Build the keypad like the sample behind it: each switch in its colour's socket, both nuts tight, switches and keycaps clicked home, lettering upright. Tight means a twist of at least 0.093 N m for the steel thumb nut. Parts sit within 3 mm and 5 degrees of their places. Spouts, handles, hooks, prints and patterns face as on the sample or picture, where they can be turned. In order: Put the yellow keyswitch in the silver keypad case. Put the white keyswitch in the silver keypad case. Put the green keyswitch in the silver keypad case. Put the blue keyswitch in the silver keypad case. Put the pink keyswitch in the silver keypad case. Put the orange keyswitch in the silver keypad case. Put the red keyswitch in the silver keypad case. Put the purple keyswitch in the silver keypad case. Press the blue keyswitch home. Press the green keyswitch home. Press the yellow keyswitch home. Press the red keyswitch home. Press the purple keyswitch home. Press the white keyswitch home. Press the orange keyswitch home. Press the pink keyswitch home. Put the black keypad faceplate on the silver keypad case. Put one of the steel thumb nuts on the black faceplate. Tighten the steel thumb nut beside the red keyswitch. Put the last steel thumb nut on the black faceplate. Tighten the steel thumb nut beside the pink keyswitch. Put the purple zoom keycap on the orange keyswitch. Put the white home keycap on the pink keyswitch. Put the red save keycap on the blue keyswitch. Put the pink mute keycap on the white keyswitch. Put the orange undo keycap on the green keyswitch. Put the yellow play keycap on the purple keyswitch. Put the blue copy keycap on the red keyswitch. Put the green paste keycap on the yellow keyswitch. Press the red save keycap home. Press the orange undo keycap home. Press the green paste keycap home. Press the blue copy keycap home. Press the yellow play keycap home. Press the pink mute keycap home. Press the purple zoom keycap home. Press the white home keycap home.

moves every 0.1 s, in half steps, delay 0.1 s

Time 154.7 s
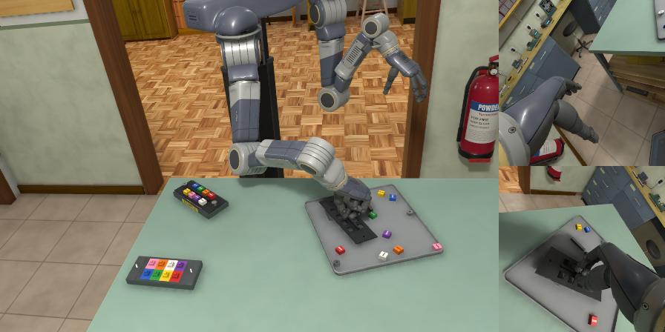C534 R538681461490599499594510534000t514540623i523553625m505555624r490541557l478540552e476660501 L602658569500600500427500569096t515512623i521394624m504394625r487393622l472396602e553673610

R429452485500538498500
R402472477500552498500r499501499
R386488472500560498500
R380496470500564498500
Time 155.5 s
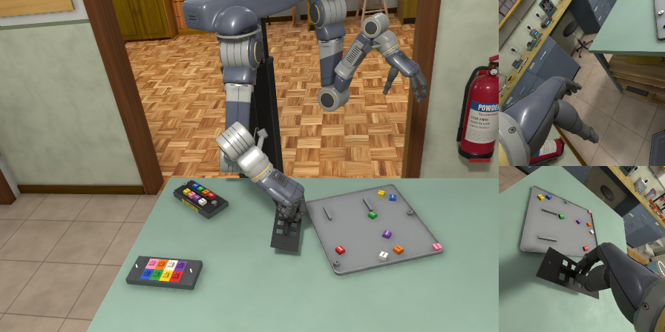C534 R494672449496600504589505455000t514540623i523553625m506554623r490542556l478541551e465666516 L602658569500600500427500569096t515512623i521394624m504394625r487393622l472396602e553672610

R380498472498564500500
R380498470496564500500
R380498470496564500500
R380498470496564500500
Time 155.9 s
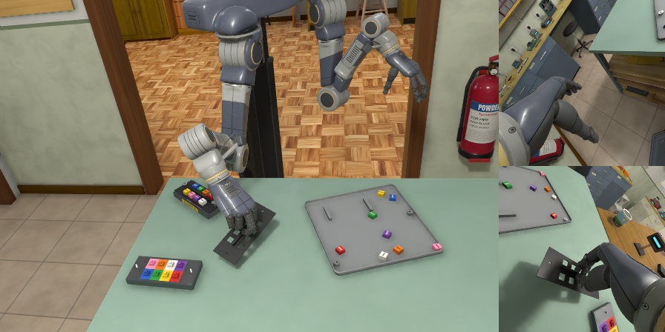C534 R467672442499600504556504418000t514540623i523553625m506554623r490542556l478541551e462666518 L602658569500600500427500569096t515512623i521394624m504394625r487393622l472396602e553672610

R380498470496564502500
R380498470498564502500
R380498470496564502500t505519492r500501500e475488486
R392502471496558502500
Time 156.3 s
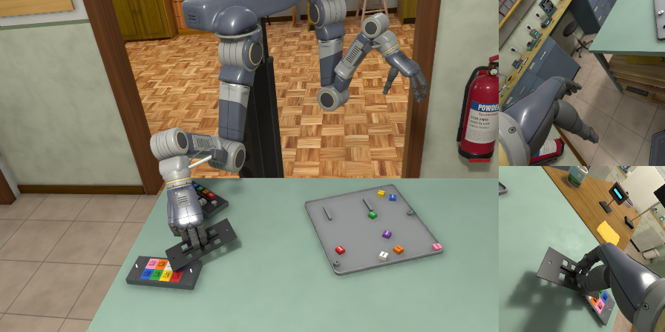C534 R440672435501600502510502401000t514540623i523553625m506554623r490542556l478541551e458664516 L602658569500600500427500569096t515512623i521394624m504394625r487393622l472396602e553673610

R412506478496546502500
R443508486498530502500
R476506494498514502500
R496504498498504502500
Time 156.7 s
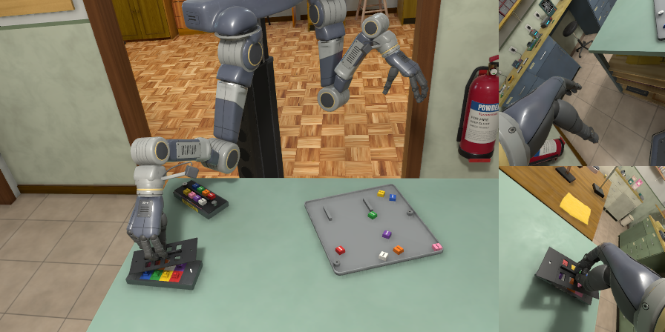C534 R423674430501600501479501402000t514540623i523553625m506554623r490543556l478541551e456663514 L602658569500600500427500569096t515512623i521394624m504394625r487393622l472396602e553673610

hold
hold
hold
hold
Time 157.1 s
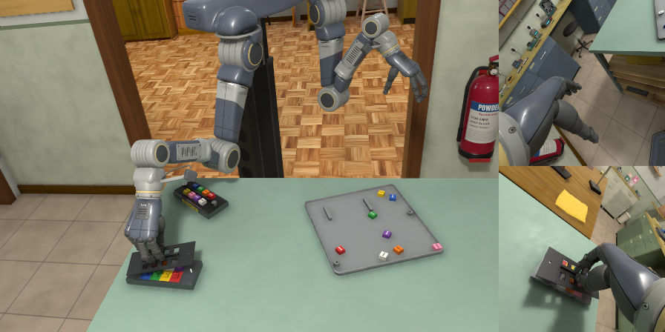C534 R423674430500600500479500402000t514540623i523553625m506554623r490543556l478541551e456663514 L602658569500600500427500569096t515512623i521394624m504394625r487393622l472396602e553673610

hold
R500498502
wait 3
R500498502498502500500
R500500502
R500506504494504500500t506519493
R498510504488508501500
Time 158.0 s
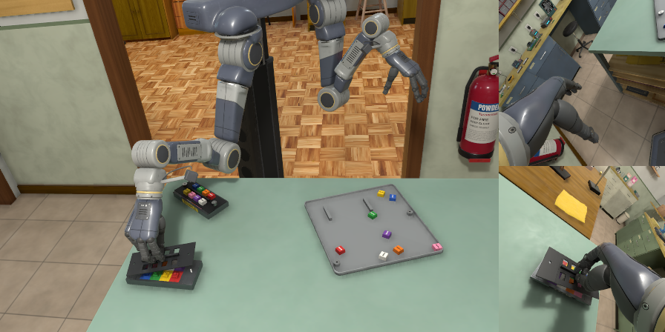C534 R423675430500600498477498403000t514540623i523553625m506554623r490543556l478541551e457664515 L602658569500600500427500569096t515512623i521394624m504394625r487393622l472396602e553673610

R498514504488508501500
R500516504490506501500
R500514504492504501500
R500510502
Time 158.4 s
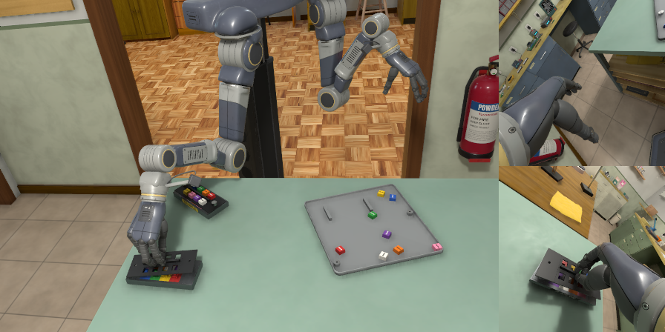C534 R423679430499599490472490404000t515545623i523551625m506552622r490543556l478541551e461667520 L602658569500600500427500569096t515512623i521394624m504394625r487393622l472396602e553673610

R500506502t502516492i498490496
R500506502m500496499
R500508504
R500512504
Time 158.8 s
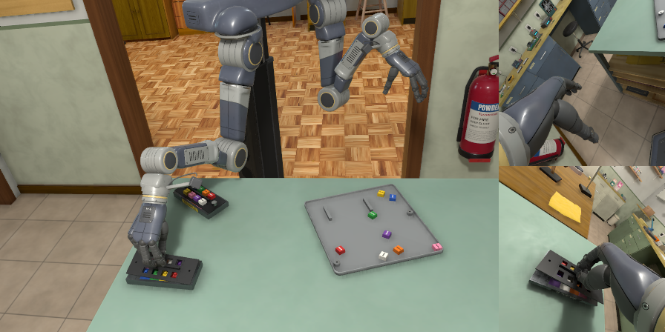C534 R422679429499599489472489405000t515545622i523551625m506552622r490543556l478541551e461667520 L602658569500600500427500569096t515512623i521394624m504394625r487393622l472396602e553673610

R500516504i497490496
R500520504
R500522504t502509497i498494498m500499500r500501498l500501499
Rt501500500i500499500m500504502l500501498
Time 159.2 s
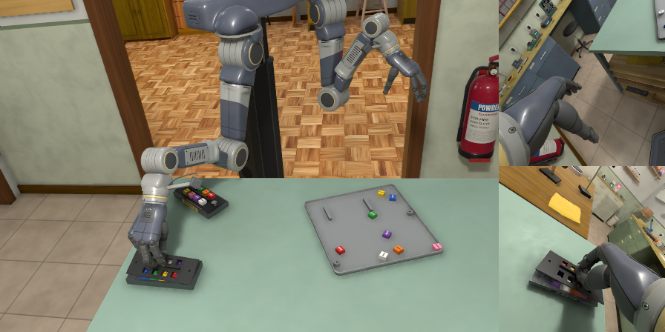C534 R423679429499599488472488405000t515545622i523550625m506551623r490543556l478542551e461667520 L602658569500600500427500569096t515512623i521394624m504394625r487393622l472396602e553673610

R500524504t500498500i501500500m500505502r500500499l500501500
Rt501507497i500496499m500501500r500499503l501499503
Rt503516493i498492497m500495497r500499503
Rt504519492i497491496m500492496r500500501l501499501
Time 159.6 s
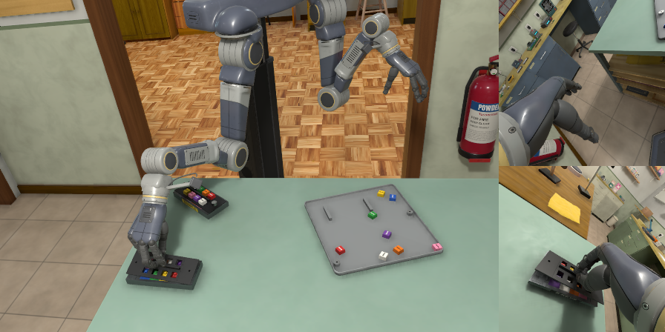C534 R422679429499599487472487405000t514544622i524549625m506554623r490542557l478541552e461667520 L602658569500600500427500569096t515512623i521394624m504394625r487393622l472396602e553673610

Ri497491496
Rt504516493
Rr500500499l500501499
hold
R500522506
R500512506
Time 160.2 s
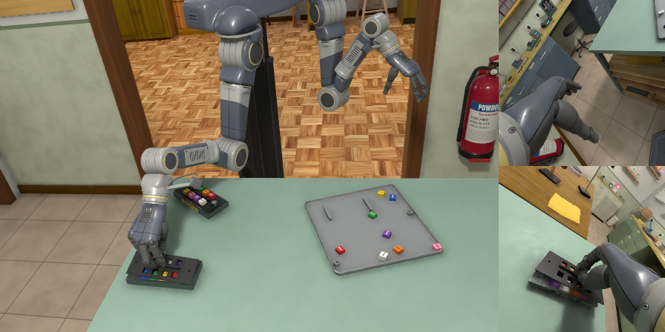C534 R422679429499599487472488405000t514546622i523549625m506553623r490543556l478542551e461667520 L602658569500600500427500569096t515512623i521394624m504394625r487393622l472396602e553673610

R500504506
R500502504t503508497i498494497m499497499r500501498l500501499
R500500502t501499500i500499499m499501501l500501498
R502500504t501497501i501500500m500503501r500501500l500499500
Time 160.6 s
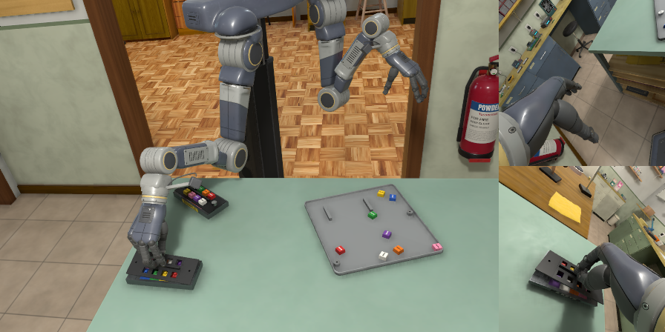C534 R422679429499599489472489405000t514545622i523550625m506554624r490543555l478543550e461667520 L602658569500600500427500569096t515512623i521394624m504394625r487393622l472396602e553673610

Rm500502501r500499502l501498503
R502500504i500499500r500498504l501498504
R500500506r500498504
Rt502507497i498495498m500496498l501499502
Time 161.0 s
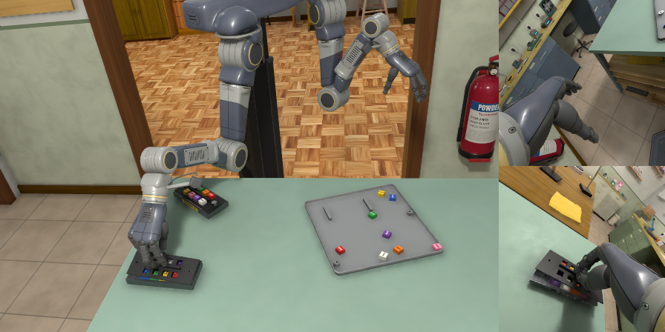C534 R423679430499599490472490404000t514543623i524551625m506556625r490542558l478541553e461667520 L602658569500600500427500569096t515512623i521394624m504394625r487393622l472396602e553673610

R498502504t503516494i497490496m500492496r500500501l500500501
R496502502t503518493i496489496m500491496r500501498l500501499
Rt502509497i498493497m500496498l500501498
R498502502t501498500i499498499m500501500r500501497
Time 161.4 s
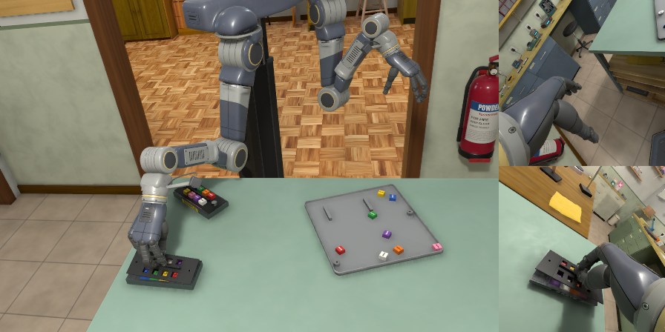C534 R422679429499599489472490404000t514547622i523550625m506554624r490542558l478541553e461667520 L602658569500600500427500569096t515512623i521394624m504394625r487393622l472396602e553673610

R500502500t501497501i500499500m499501501l500501498
R502504502i500499500r499500500l501500500
R500508504r500499502l501499502
R500514504r500499503
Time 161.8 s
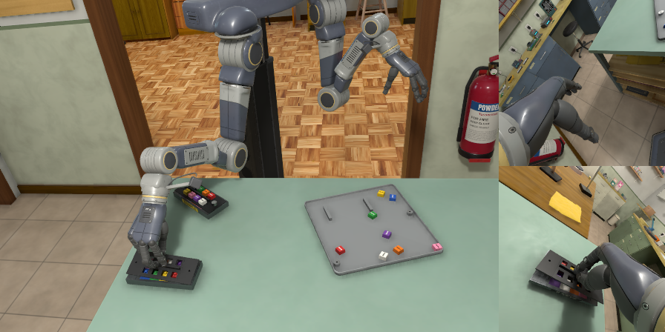C534 R422679429499599489472489405000t514543623i524549625m505555625r490542558l479541553e461667520 L602658569500600500427500569096t515512623i521394624m504394625r487393622l472396602e553673610

R500520504t502504499i499498499m500498499r500499503l500499503
R500522506t503512495i498495497m500494497r500500501l500500501
Rt504520491i497491495m500491495r500501499l500501499
Rt504517493i497492496m500492496r500501498
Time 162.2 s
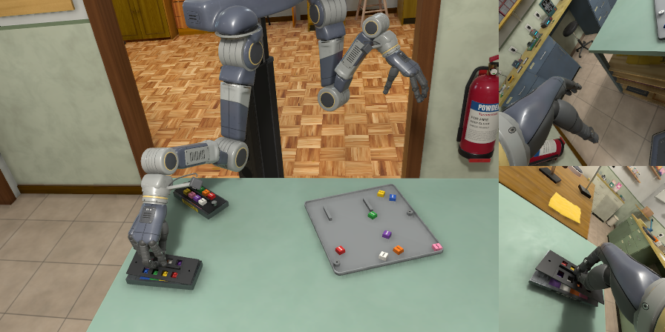C534 R422679429499599488472488405000t513545622i524548625m506553624r490542560l478540554e461667520 L602658569500600500427500569096t515512623i521394624m504394625r487393622l472396602e553673610

R500522506504500500500t504517493i497491496r500501497l500501498
Rm500492496
R500522506l500501499
Rt504517493l500500499
Rr499500499
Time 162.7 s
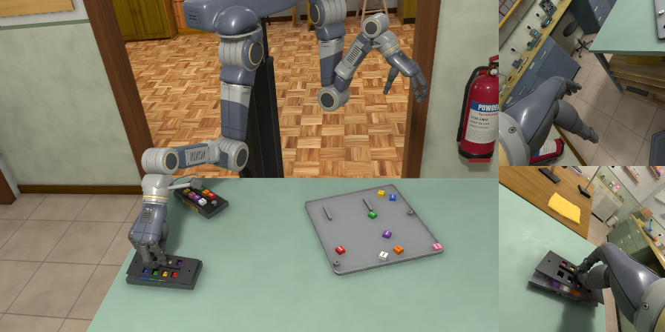C534 R422679429498599488472488405000t513547622i524547624m506554624r490543556l478542551e461667520 L602658569500600500427500569096t515512623i521394624m504394625r487393622l472396602e553673610

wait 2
R500512506
R500502506
R500502502
R500502500t504518492m499491496
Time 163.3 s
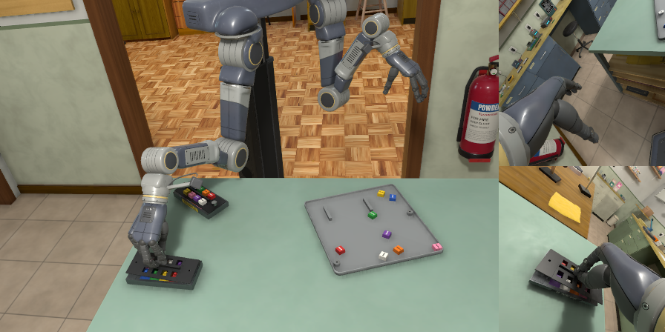C534 R422679429499599489472489405000t513546622i523546624m507554624r489543556l478541551e461667520 L602658569500600500427500569096t515512623i521394624m504394625r487393622l472396602e553673610

R502500502i497491496
R502500504
R502502506i497494497m499490495
R501502508
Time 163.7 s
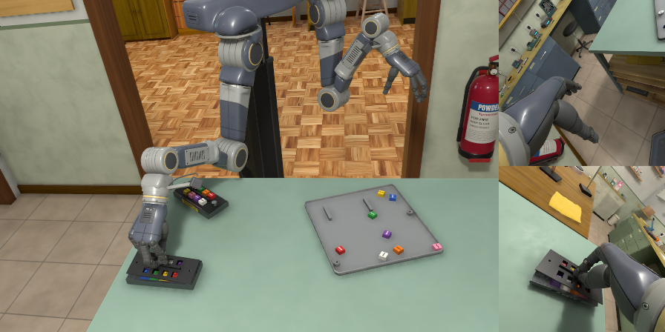C534 R423679429499599489472489405000t514547622i524545624m506554625r489543556l478541551e461667520 L602658569500600500427500569096t515512623i521394624m504394625r487393622l472396602e553673610

R499502508i496493497
R494502506i497492496
R494502502i498494496
R496504500
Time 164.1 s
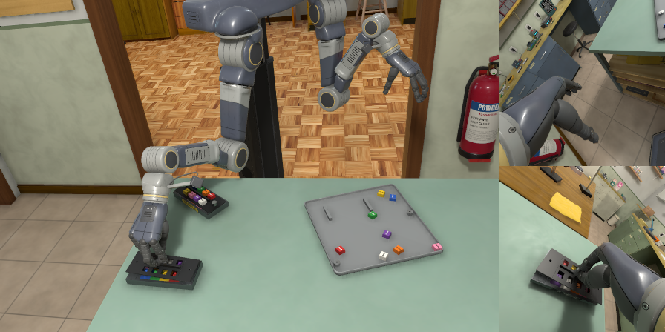C534 R423679430499599489472489405000t513548622i523546624m506554625r489543556l478541551e461667520 L602658569500600500427500569096t515512623i521394624m504394625r487393622l472396602e553673610

R498504498t504512495i498493497m500492496
Rt503506498i499496499m500495498r500500501l501500501
R502506502t503501500i500499500m500497499r500499502l501499502
R502508506t503503499m500496498r500499503l501499503
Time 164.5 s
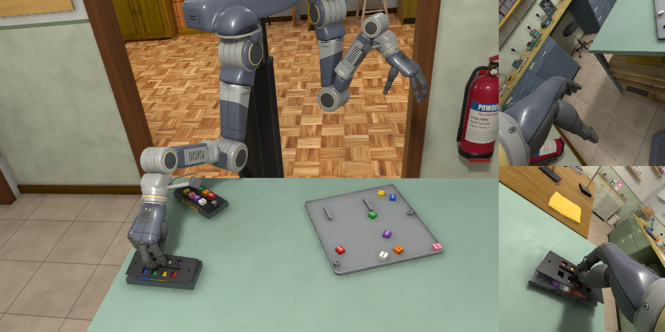C534 R422679429499599489472489405000t513547622i523546624m506554625r489542557l478541552e461667520 L602658569500600500427500569096t515512623i521394624m504394625r487393622l472396602e553673610

R500516506t503505498m500495498
R500522504t503506498i499497499
Rt503507497m500494497
R500516504t503508497i499498499m500493497
